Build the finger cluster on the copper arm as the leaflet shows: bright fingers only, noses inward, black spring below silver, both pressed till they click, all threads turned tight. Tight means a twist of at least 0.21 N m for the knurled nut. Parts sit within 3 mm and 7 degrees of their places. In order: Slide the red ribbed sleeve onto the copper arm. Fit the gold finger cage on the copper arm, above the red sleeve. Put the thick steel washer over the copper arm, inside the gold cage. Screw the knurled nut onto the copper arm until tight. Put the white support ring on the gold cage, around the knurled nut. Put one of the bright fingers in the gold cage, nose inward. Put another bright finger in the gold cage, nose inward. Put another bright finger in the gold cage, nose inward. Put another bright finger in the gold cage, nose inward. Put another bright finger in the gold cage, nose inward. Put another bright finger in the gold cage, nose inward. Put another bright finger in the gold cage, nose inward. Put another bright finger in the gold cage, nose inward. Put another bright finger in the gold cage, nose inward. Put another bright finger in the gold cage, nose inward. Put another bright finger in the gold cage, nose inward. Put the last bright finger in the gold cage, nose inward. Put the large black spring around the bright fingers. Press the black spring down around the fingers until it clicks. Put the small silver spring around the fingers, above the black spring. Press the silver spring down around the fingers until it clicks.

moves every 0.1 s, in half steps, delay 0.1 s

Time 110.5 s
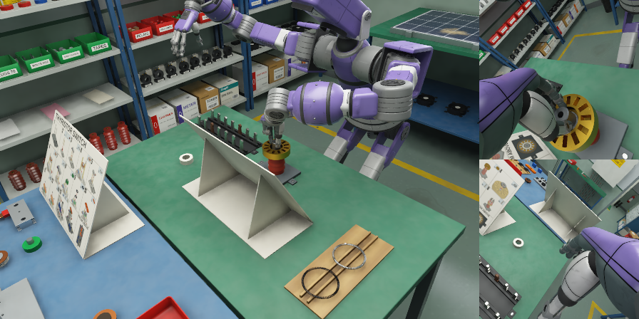C535 R445613599500600500442500418096t515488623i521606624m504606625r487607622e499614655 L517665506498600500513501401017t520470624i524434626m506439624r490458558e588609461

L504498500498502499500t494474490m500509496r500499498
hold
L504498500498508499500
L504500500498538499500t492474490
L504500500498564499500e449510525
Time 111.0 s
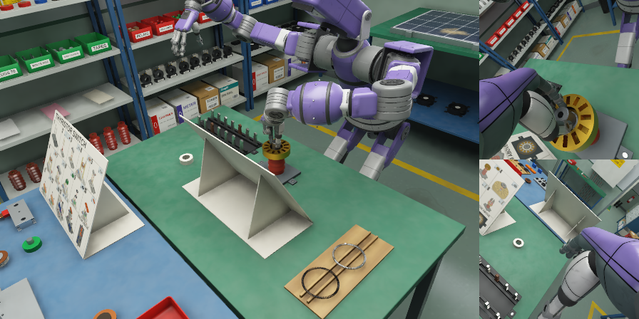C535 R445613599500600500442500418096t515488623i521606624m504606625r487607622e499614655 L517665506498600500507500400017t520469624i524434626m506439625r490457556e585610462

L506500501498550499500
L506500501498520499500t490475490i497517494
hold
Lt487475490
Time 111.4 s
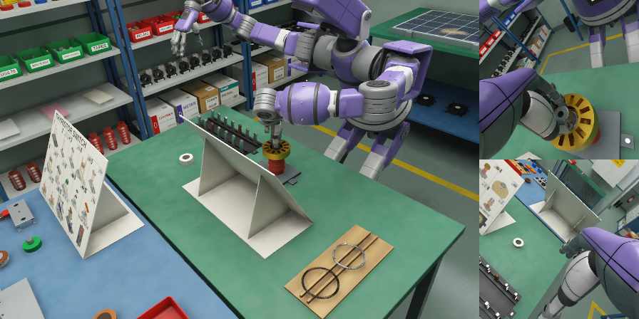C535 R445613599500600500442500418096t515488623i521606624m504606625r487607622e499614655 L517665506497600501480501402016t522468624i524434626m505440625r490457556e580611465

L506498501497508498500
L506500501497540498500
L506500501498566499500t486475489e449504534
L507498500498550499500
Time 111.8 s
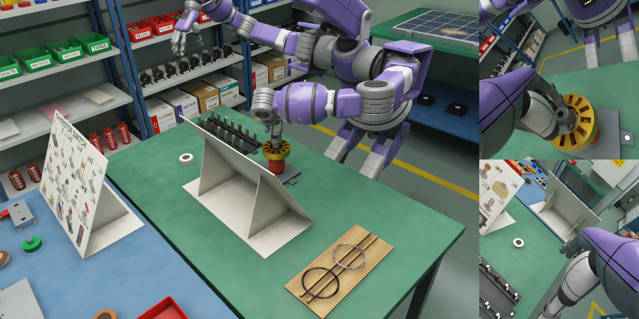C535 R445613599500600500442500418096t515488623i521606624m504606625r487607622e499614655 L517665506497600501468500405016t522469624i524434626m505441625r490457556e577612467

hold
L508498498497506498500
hold
hold
